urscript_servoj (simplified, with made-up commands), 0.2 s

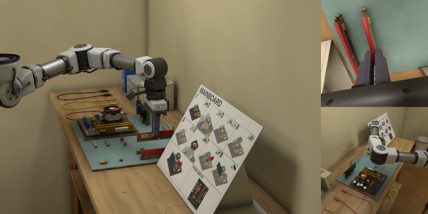R joints -39 97 86 103 83 92 116, 730 -110 83, 0 0 -100, 0 100 0, 5. Torso joints 563. Camera 227 -1751 728, 29 91 -31, 95 -30 0
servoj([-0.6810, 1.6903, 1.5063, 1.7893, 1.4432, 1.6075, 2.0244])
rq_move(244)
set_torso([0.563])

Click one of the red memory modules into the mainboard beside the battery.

servoj([-0.7905, 1.7053, 1.4714, 1.8635, 1.4149, 1.6275, 2.0549])
rq_move(255)
